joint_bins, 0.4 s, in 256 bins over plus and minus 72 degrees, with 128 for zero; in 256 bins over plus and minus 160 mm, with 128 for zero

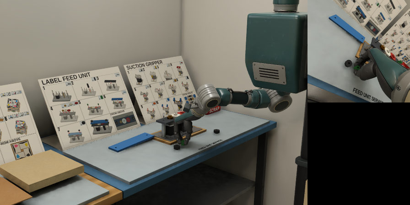R joints 27 27 -66 115 1 -87 69, 429 9 38, 0 0 -100, 100 0 0, 7, tips 16 33 124, 24 55 126, 7 54 126, -10 41 58, -21 40 52. Torso joints 769. Base. Camera -529 1175 597, 67 -70 -26, -72 -69 0

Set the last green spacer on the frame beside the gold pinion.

141 126 137 133 144 115 120 0 128 128 128 128 128 128 128 128 128 127 129 127 128 129 127 128 128 128 128
